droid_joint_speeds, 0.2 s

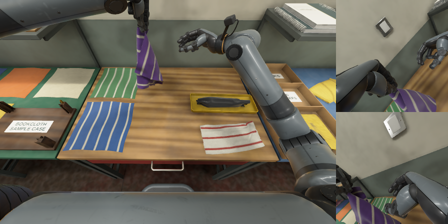R joints 33 42 -17 113 69 -50 66, 630 -57 1041, -1 92 -40, 100 2 3, 29, tips 17 25 123, 26 70 125, 6 70 125, -13 40 66. L joints 93 69 -68 116 69 -69 58, 614 84 1116, 18 0 -98, -95 26 -18, 0, tips 15 -42 124, 24 -48 124, 6 -49 125, -14 -43 56. Torso joints 562. Base. Head 0 55. Camera 122 0 1306, 57 0 -82, 0 -100 0

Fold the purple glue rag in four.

[0.39, -0.29, -0.21, -0.14, -0.35, -0.01, 0.46, 0.80, 0.008, 0.050, -0.012, 0.000, -0.029, -0.007, 0.000, -0.025, -0.007, 0.000, 0.000, -0.009, 0.00, 0.00, 0.00, 0.00, 0.00, 0.00, 0.00, 0.99, 0.000, 0.000, 0.000, 0.000, 0.000, 0.000, 0.000, 0.000, 0.000, 0.000, 0.000, 0.000, 0.000, 0.000, 0.000, 0.00, 0.00, 0.00]
